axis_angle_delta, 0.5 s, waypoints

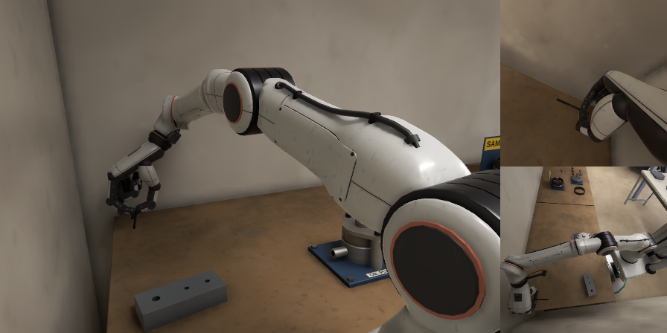R 808 165 51, -8 2 -100, 26 97 0, 0, tips 25 55 154, 26 75 157, 10 64 90, -14 60 80, -31 59 72. Base. Camera -76 288 399, 85 -45 -26, -47 -88 -3

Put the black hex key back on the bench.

position: -0.1 -0.1 0.2; rotation: 0.50 -0.83 -0.25 0.3; gripper: 0.0; thumb: 0.1 0.5 -0.2; index: 0.1 -0.6 -0.4; middle: 0.0 0.0 0.0; ring: 0.0 0.0 0.0; little: 0.1 0.0 0.0
base: -0.1 -0.1 0.0
